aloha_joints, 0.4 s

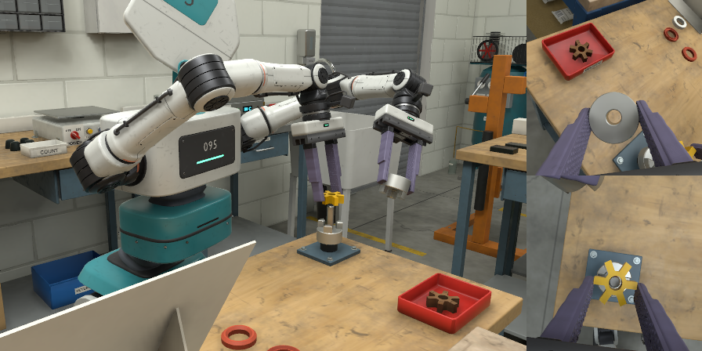R joints 126 -6 -97 81 -67 88 -83, 412 90 141, 23 -6 -97, -23 -97 0, 52. L joints -59 136 71 81 140 -66 -9, 553 127 180, 16 -64 -75, -66 -63 40, 57. Torso joints 245. Base. Camera 895 -916 473, -53 81 -25, 84 55 1
[-1.034, 2.370, 1.236, 1.411, 2.440, -1.154, -0.158, 0.45, 2.201, -0.098, -1.691, 1.411, -1.164, 1.544, -1.454, 0.41, 0.245, 0.000, 0.000, 0.000]

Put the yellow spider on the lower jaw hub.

[-1.033, 2.369, 1.236, 1.411, 2.440, -1.154, -0.158, 0.36, 2.191, -0.097, -1.698, 1.424, -1.173, 1.531, -1.444, 0.40, 0.245, 0.000, 0.000, 0.000]
